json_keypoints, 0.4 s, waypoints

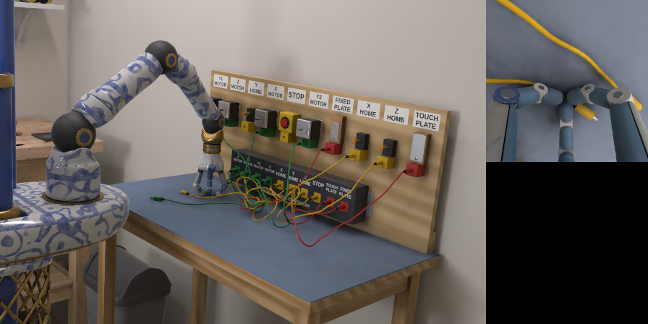R 580 63 -1, 0 -1 -100, -39 92 0, 7, tips 0 -15 130, 9 4 132, -9 4 132. Base. Camera -685 -1463 582, 66 72 -23, 74 -66 7
{"arm": {"points": [580.5, 63.4, 119.2, 585.6, 50.4, -0.7, 575.2, 75.1, -0.9], "thumb": [0.0, -14.9, 130.0], "index": [9.1, 4.0, 132.4], "middle": [-8.6, 3.7, 132.4]}, "base": [0.0, 0.0, 0.000]}

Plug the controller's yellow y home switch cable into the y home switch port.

{"arm": {"points": [581.1, 63.0, 134.2, 584.3, 53.6, 14.2, 576.5, 72.0, 14.2], "thumb": [0.0, -12.0, 131.0], "index": [3.4, 1.7, 129.2], "middle": [-3.3, 1.6, 129.2]}, "base": [0.0, -0.1, 0.000]}
